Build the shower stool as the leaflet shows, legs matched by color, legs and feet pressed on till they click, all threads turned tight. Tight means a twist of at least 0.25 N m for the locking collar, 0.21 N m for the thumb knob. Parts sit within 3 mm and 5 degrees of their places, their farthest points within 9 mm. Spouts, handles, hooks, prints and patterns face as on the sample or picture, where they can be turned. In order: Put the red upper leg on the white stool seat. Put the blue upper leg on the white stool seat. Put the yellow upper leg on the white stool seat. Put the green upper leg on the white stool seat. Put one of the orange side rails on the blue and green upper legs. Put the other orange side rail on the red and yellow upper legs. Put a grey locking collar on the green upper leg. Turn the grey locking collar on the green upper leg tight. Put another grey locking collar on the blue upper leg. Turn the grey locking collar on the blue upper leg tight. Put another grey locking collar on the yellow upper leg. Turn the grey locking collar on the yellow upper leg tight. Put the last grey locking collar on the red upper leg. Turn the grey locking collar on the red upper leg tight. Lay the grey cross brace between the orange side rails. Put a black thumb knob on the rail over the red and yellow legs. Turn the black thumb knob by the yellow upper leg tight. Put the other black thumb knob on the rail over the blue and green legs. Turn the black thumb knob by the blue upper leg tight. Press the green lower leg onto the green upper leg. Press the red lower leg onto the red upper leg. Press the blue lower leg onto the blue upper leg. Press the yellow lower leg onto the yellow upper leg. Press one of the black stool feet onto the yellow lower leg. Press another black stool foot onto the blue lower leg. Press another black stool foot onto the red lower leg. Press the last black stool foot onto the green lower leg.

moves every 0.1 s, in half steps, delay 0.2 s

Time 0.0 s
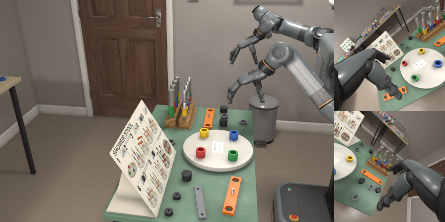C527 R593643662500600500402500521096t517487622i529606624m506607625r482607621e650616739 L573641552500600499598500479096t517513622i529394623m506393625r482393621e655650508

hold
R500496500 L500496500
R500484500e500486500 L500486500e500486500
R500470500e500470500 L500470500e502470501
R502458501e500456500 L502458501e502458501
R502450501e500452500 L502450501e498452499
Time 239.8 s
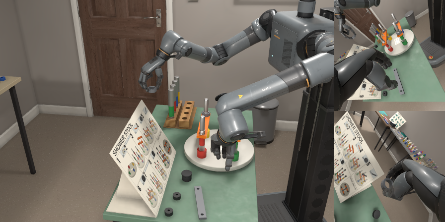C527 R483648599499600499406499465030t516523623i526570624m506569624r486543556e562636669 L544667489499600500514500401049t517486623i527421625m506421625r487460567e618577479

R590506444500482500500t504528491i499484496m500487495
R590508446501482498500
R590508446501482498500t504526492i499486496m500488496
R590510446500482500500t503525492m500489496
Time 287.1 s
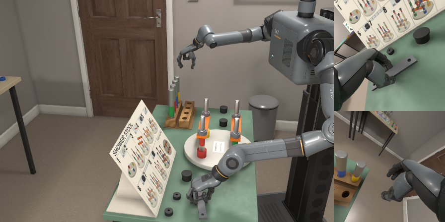C527 R524668718500600500407500538049t517514624i526579624m506580625r487541567e636623725 L526721501498600500600502502023t517472623i525432624m506432624r487460562e637648497

hold
L500504500r500499498
L500484500
L500456500
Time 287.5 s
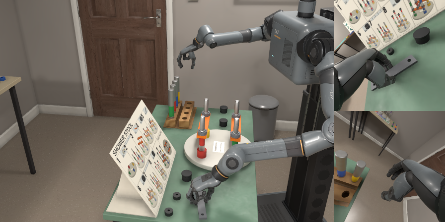C527 R524668718500600500407500538049t517514624i526579624m506580625r487541567e636623725 L526721501498600500600502502023t517472623i525433624m506432624r487460559e637648497

L501424502500504500500t502485496r500499499
L504404507500510500500
R500500500 L506398514500520500500
L510404522500528500500
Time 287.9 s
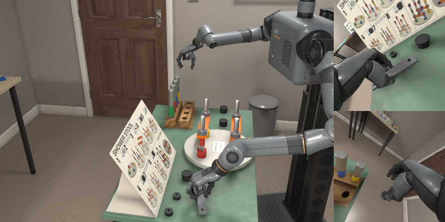C527 R524668718500600500407500538049t517514624i526579624m506580625r487541567e636623725 L526712501498600500600502501023t516472623i525433624m506432624r487458557e639645494

L512414531500534500500
L514424538501538498500
L514428544501538498500
R502498501 L516432551501538498500
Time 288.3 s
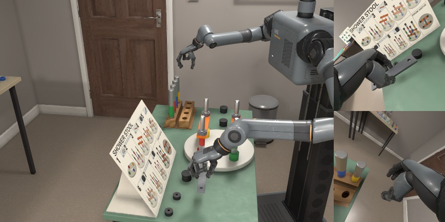C527 R524668718500600500407500538049t517514624i526579624m506580625r487541567e636623725 L528692506498600500598502481023t517472623i525433624m506432624r487458557e640632485

L518440558502538499500
L521444563502538501500
L521450567500538500500
L523454570501538498500
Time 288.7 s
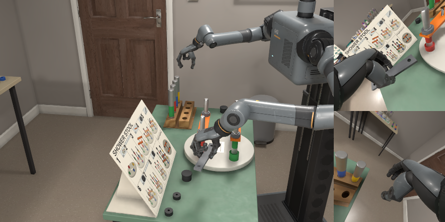C527 R524667718500600500407500538049t517514624i526579624m506580625r487541567e636623725 L532677517499600500589501454023t517472623i525433624m506432624r487458557e639621480

L522460572501538498500
L523462574500538500500
L523464574500538500500
L523462574501536498500
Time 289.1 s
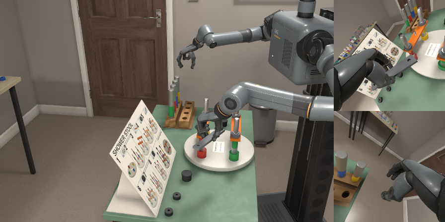C527 R524667718500600500407500538049t517514624i526579624m506580625r487541567e636623725 L537668532499600500572501431023t517472623i525433624m506432624r487458557e635617479

L523462574502536499500
L525464575502538501500
L524466572500538500500
L523466574501536498500
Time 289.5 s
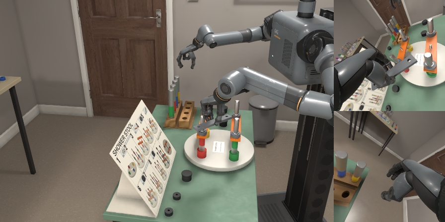C527 R524667718500600500407500538049t517514624i526579624m506580625r487541567e636623725 L542660548499600500550501414023t517472623i525433624m506432624r487458557e628618480

L525472577501536498500
L526480579500538500500
L526496579500538500500
L525512577500536500500
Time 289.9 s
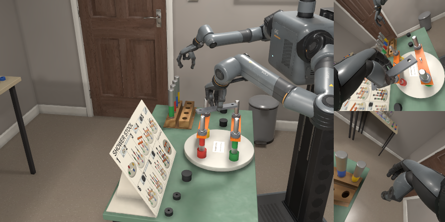C527 R524667718500600500407500538049t517514624i526579624m506580625r487541567e636623725 L547653565500600500524500403023t517472623i525433624m506432624r487458557e616621483

L523540568500536500500
L519566554500534500500
R500500500 L512582535500526500500
L507584519502518501500
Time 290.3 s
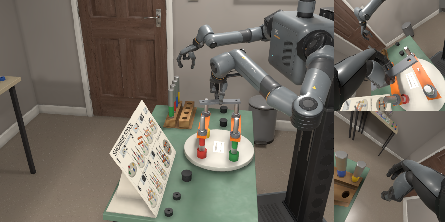C527 R524667718500600500407500538049t517514624i526579624m506580625r487541567e636623725 L552656581500600500496500400023t517472623i525433624m506432624r487458557e605626491

L504568507
L504550501500502500500
L500524500
L500508500
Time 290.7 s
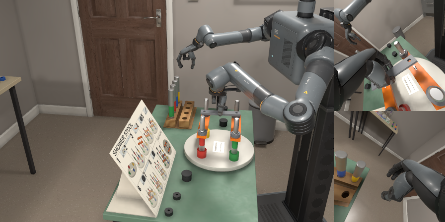C527 R524668718500600500407500538049t517514624i526579624m506580625r487541567e636623725 L554673586500600500482500402023t517472623i525433624m506432624r487458557e603633496

hold
hold
hold
hold
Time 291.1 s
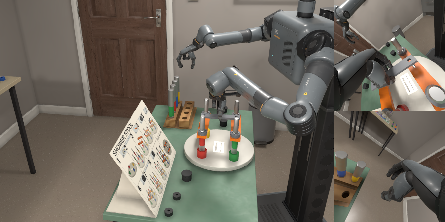C527 R524668718500600500407500538049t517514624i526579624m506580625r487541567e636623725 L554676586500600500482500402023t517472623i525433624m506432624r487458557e604634496

L500498500
hold
Lt503485496i499507499m500507498
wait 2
L500502500500502500500
L498506499499504502500
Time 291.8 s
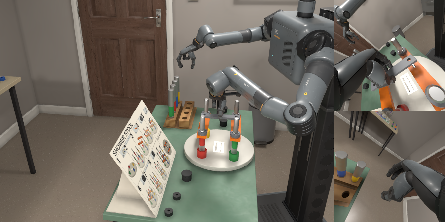C527 R524668718500600500407500538049t517514624i526579624m506580625r487541567e636623725 L554676586500600500482500402023t518472623i525432625m506433624r487458557e604634496

L499510498501506502500
L501510498501504502500
L502510499
L502512501
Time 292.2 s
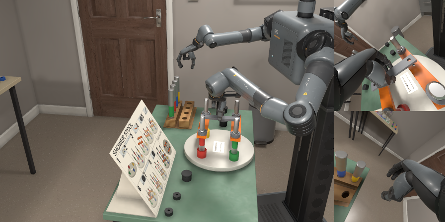C527 R524668718500600500407500538049t517514624i526579624m506580625r487541567e636623725 L554678586499600500479500402023t518472623i525432625m506433624r487458557e604634496

L500512500
L500510500
L500508500
hold
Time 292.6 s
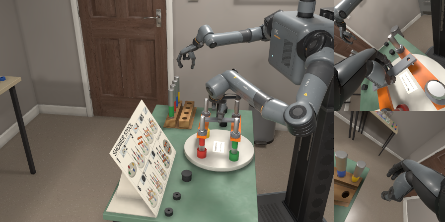C527 R524668718500600500407500538049t517514624i526579624m506580625r487541567e636623725 L554680586498600500478500402023t518472623i525432625m506433624r487458557e604635497

hold
L501498498
L500486500
L500474500
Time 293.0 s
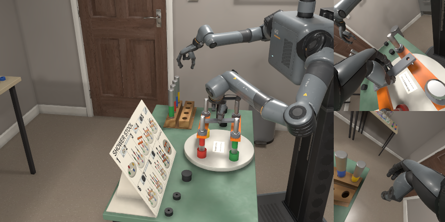C527 R524668718500600500407500538049t517514624i526579624m506580625r487541567e636623725 L554681586498600500479500402023t518472623i525432625m506433624r487458557e605635497

L502472499503504503500t501486496
L502480499505506506500
L502488499506506506500
L502496501507506504500
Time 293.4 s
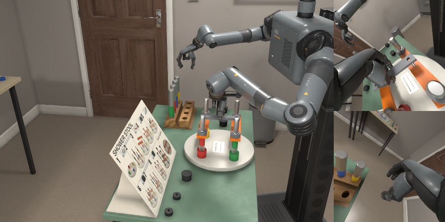C527 R524668718500600500407500538049t517514624i526579624m506580625r487541567e636623725 L554676586497600502477501403023t518472623i525432625m506433624r487458557e604634496

hold
L500500500
hold
hold
L500502500
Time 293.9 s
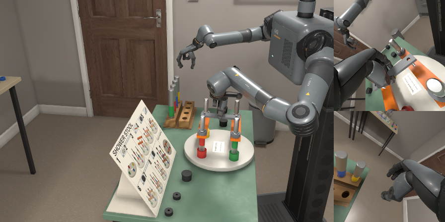C527 R524668718500600500407500538049t517514624i526579624m506580625r487541567e636623725 L554675586494600505474504404023t517472623i525432625m506433624r487458557e606634495

L501506498500498500500
L501510498502496501500
L501512498502496501500
L501510498
L501510498
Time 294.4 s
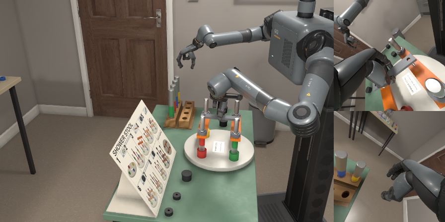C527 R524668718500600500407500538049t517514624i526579624m506580625r487541567e636623725 L554677586494600506475504403023t517472623i525432625m506433624r487458557e607634495

L500510500
L499506502
L500504500
L499504498
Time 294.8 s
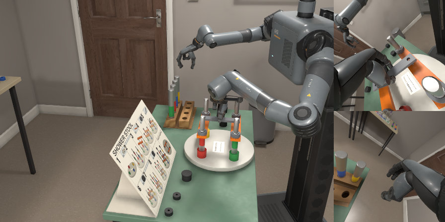C527 R524668718500600500407500538049t517514624i526579624m506580625r487541567e636623725 L554679586494600506476504403023t517472623i525432625m506433624r487458557e607635495

L499504496
L500504500t500486496m500507497
L501504502
hold
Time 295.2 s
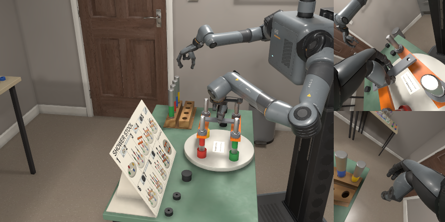C527 R524668718500600500407500538049t517514624i526579624m506580625r487541567e636623725 L554680585494600506476504403023t517472623i525432625m506433624r487458557e608635495

hold
hold
L500502500500498500500
L500506500501496498500
L500510500501496498500
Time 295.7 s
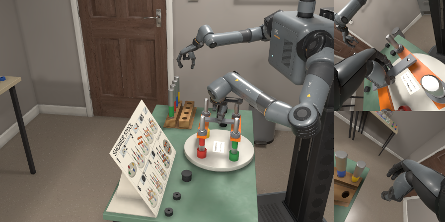C527 R524668718500600500407500538049t517514624i526579624m506580625r487541567e636623725 L554681586494600506476504403023t517472623i525432625m506433624r487458557e608635495

L500512500
L500512500
L500510500
L500510500
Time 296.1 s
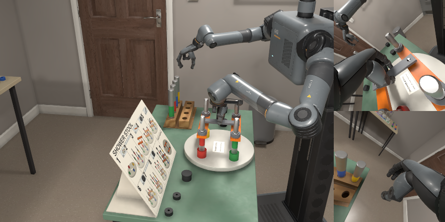C527 R524668718500600500407500538049t517514624i526579624m506580625r487541567e636623725 L554683586495600506478505403023t516472623i525432625m506433624r487458557e608636495

L500510500
hold
hold
Lt501488497i500507498m500506498
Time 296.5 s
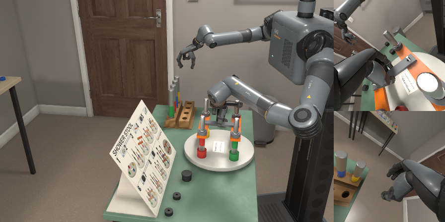C527 R524668718500600500407500538049t517514624i526579624m506580625r487541567e636623725 L554685586495600506478505403023t516472623i525432625m506433624r487458557e609637496

L500498500t501495499i500503499m500503499
Lt500501500i500499500m500499500
L500498500t500501500
L500496500t500501500i500498500m500498500
L500492500t500502500i500498500m500498500
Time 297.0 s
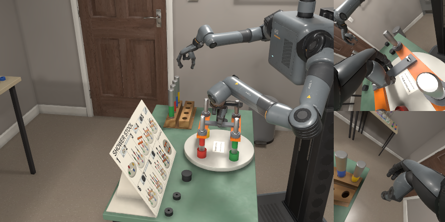C527 R524668718500600500407500538049t517514624i526579624m506580625r487541567e636623725 L554685586495600506478505403026t517473623i525431625m506431624r487458557e609637496

L500476500t500505500i500495500m500496500
L501454498t500510500i501491500m500491500r500501505
L495428490498498499500m500493501r500502506
L486414479498494499500r500502506
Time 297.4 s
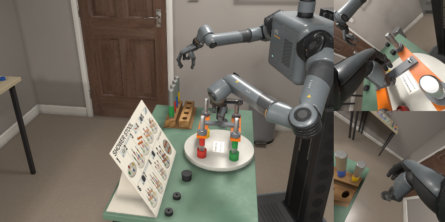C527 R524668718500600500407500538049t517514624i526579624m506580625r487541567e636623725 L554681586495600506478505403033t516477623i526427625m506428624r487458557e608636495

L468420455501490498500t500503500i500499500r500501505
L455440430499484498500
L445462414499478498500r500500502
L440480409499476498500r500500501
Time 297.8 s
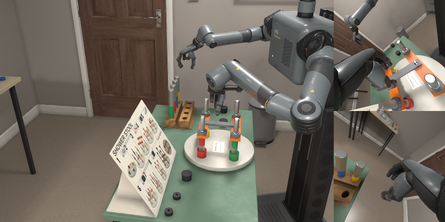C527 R524668718500600500407500538049t517514624i526579624m506580625r487541567e636623725 L549664578495600505484504401046t516484623i526421625m506422625r487460565e607629492

L440492409499476498500
L440500409498474499500
L439504406498474499500
L439506406498476499500
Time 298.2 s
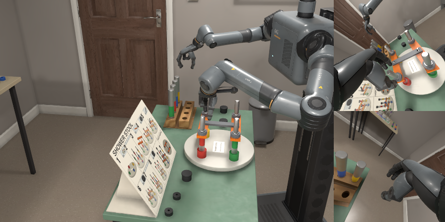C527 R524667718500600500407500538049t517514624i526579624m506580625r487541567e636623725 L537660559496600504502504400047t516485623i526421625m506422625r487460566e610623487

L439506404496474499500
L439510406497474497500
L440520409499474498500
L443534414498474499500
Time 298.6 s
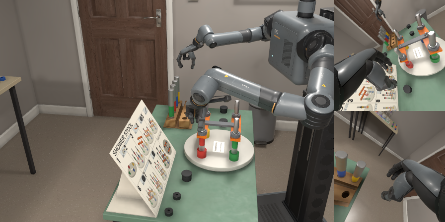C527 R524667718500600500407500538049t517514624i526579624m506580625r487541567e636623725 L524661538497600502521502402047t516485623i526421625m506422625r487460566e611621485

L451554422498474499500e487506509
L456572432498476499500e483512514
L463586445498476499500
L471598458498474499500
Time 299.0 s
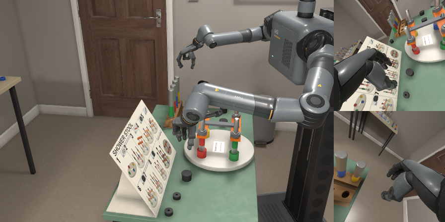C527 R524668718500600500407500538049t517514624i526579624m506580625r487541567e636623725 L512671520498600501540502408047t516485623i526421625m506422625r487460566e608621487

L480606469496474499500
L486608477498476499500
L491604487498482501500
L496594493498488501500
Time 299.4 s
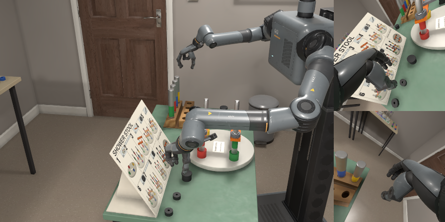C527 R524668718500600500407500538049t517514624i526579624m506580625r487541567e636623725 L506692510500600500556500417047t516485623i526421625m506422625r487460566e604628492

L499574498
L499554502500496500500
L499528502
hold
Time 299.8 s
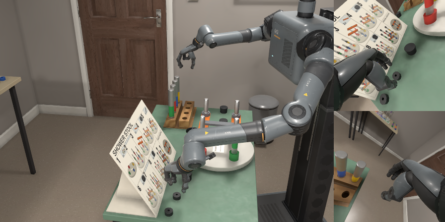C527 R524668718500600500407500538049t517514624i526579624m506580625r487541567e636623725 L505710509500600500563500422047t516485623i526421625m506422625r487460566e602634498

hold
hold
L498510501
L495522503499500502500
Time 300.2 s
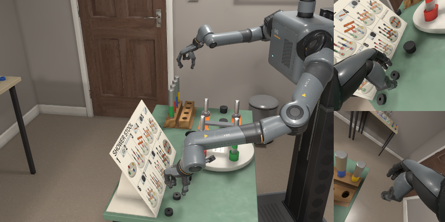C527 R524668718500600500407500538049t517514624i526579624m506580625r487541567e636623725 L505712509500600500564500423047t516485623i526421625m506422625r487460566e601636500

L495526503
L498526501
L500524500
L502518499
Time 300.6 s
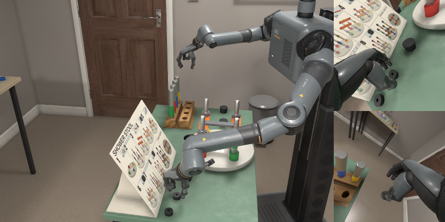C527 R524668718500600500407500538049t517514624i526579624m506580625r487541567e636623725 L504717509500600500564500423047t516485623i526421625m506422625r487460566e599637503

L502510501
L500504500
hold
hold
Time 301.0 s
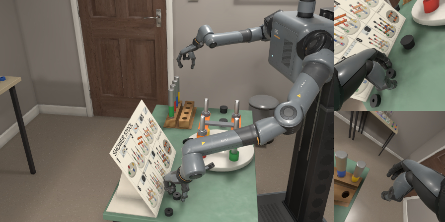C527 R524668718500600500407500538049t517514624i526579624m506580625r487541567e636623725 L505720509500600500564500423047t516485623i526421625m506422625r487460566e597638505

Lt500497501i500503500m500503500
Lt500492501i499509500m500509500
Lt500488500i499512500m500513500
Lt500488500i499512500m500511500
Lt501494499i500503499m500503499
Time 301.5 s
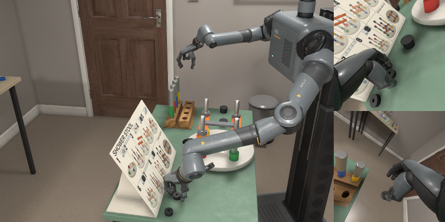C527 R524668718500600500407500538049t517514624i526579624m506580625r487541567e636623725 L505720509500600500564500423036t516480624i526427625m506428625r487460566e597638505

Lt502481494i499509497m500508496r500499498
L500496500t504466486i499516494m500515492r500500497
L500476500t505461482i498521493m500519491r500500497
L500450500t505461482i498523492m500520491r500500497e518482468
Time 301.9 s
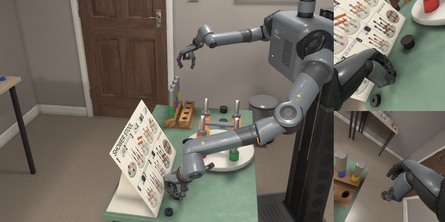C527 R524668718500600500407500538049t517514624i526579624m506580625r487541567e636623725 L505720509500600500564500423023t517472623i525433624m506434624r487460565e597638505

L503424503500498500500t506462482r500500497
L505404510500494500500t506464484i498521493r500500497
L509396519501488498500t506467486i498519493m500518492r500500497
L512396531501482498500t505470488i499518494m500516493
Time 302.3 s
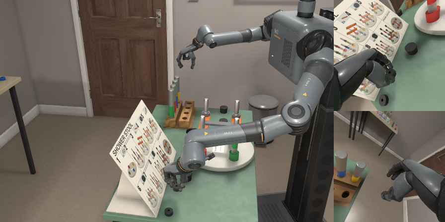C527 R524668718500600500407500538049t517514624i526579624m506580625r487541567e636623725 L505708510499600499565500424021t515471623i525433625m506434624r487460561e601634499

L518402545502478501500t505473490i499516495m500515494r500499498
L522408557502476501500t505475491i499515496m500514495r500499498
L526416566502476499500t504476492m500513495
L530424574502476499500t503477492i499514496m500512495r500499499
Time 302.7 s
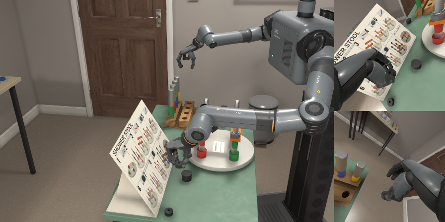C527 R524668718500600500407500538049t517514624i526579624m506580625r487541567e636623725 L508686517500600499575500434022t516472623i525433625m506434624r487459558e611628489

L534434581501476498500t503478493
L536440588500476500500m500511496r500499499
L537448591500476500500
L538452593502476499500t503477492
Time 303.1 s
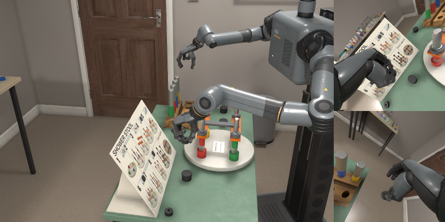C527 R524668718500600500407500538049t517514624i526579624m506580625r487541567e636623725 L514669534500600499586499448022t516472623i525433625m506434624r487458557e616625485

L537452593502476499500
L538454595501476498500
L538456595500476500500t503475491i499515495m500513495
L538460595500476500500
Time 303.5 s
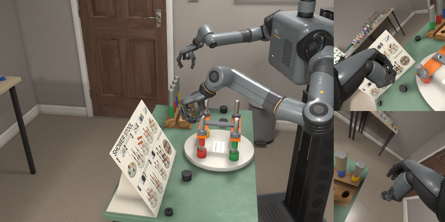C527 R524667718500600500407500538049t517514624i526579624m506580625r487541567e636623725 L523659554500600499594500465022t516472623i525433625m506434624r486457556e614629488

L541474598501478498500e441520549
L541492598501478498500t504474491e441522557
L536528586500478500500
L530560572500478500500
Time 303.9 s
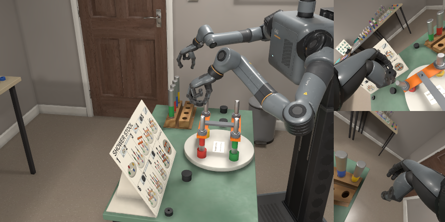C527 R524668718500600500407500538049t517514624i526579624m506580625r487541567e636623725 L531652575500600499598500482022t516472623i525433624m506435624r486457556e603634497

L521580546500484500500
L513586525500490500500
L508574509
L501552502502498501500e513508498
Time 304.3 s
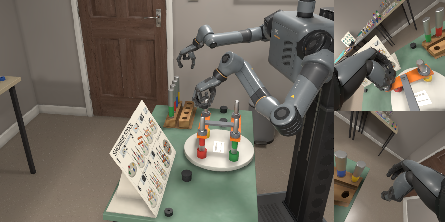C527 R524668718500600500407500538049t517514624i526579624m506580625r487541567e636623725 L537665588500600499600500497022t516472623i525433624m506435624r486457556e598641508

L500528500
L500508500
hold
hold
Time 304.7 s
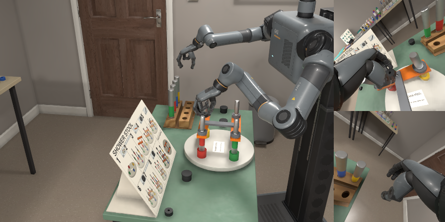C527 R524668718500600500407500538049t517514624i526579624m506580625r487541567e636623725 L537675589500600500600500498022t516472623i525433624m506435624r486457556e601644509

L500502500
L498506499
L498510501
L498510501
L500510500
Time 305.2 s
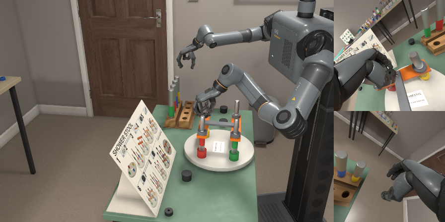C527 R524668718500600500407500538049t517514624i526579624m506580625r487541567e636623725 L537676589500600500600500498022t516472623i525433624m506435624r486457556e601644509

L502512499
L502512499
L500512500
L500512500
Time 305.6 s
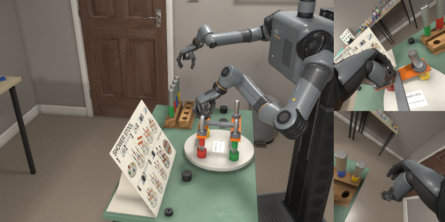C527 R524668718500600500407500538049t517514624i526579624m506580625r487541567e636623725 L537678589500600500600500498022t516472623i525433624m506435624r486457556e602645509

L500512500
L500506500
L501502498
hold
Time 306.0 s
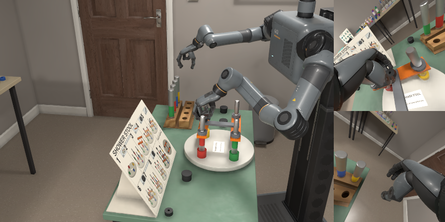C527 R524668718500600500407500538049t517514624i526579624m506580625r487541567e636623725 L537681590500600500600500498022t516472623i525433624m506435624r486457556e603646509

hold
L501500498500512500500
L501502498500540500500
L501502498500568500500
R499500498 L501502498501588498500
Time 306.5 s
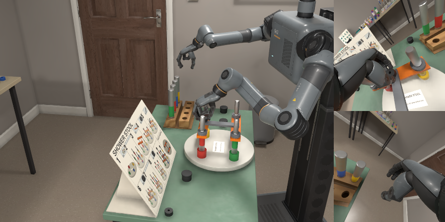C527 R524668718500600500407500538049t517514624i526579624m506580625r487541567e636623725 L537681590500600500600500495022t517472623i525433624m506435624r486457556e603645508

R500500500 L501502498501598498500
L501502498501602498500
L499502498501602498500
L499502498501602498500
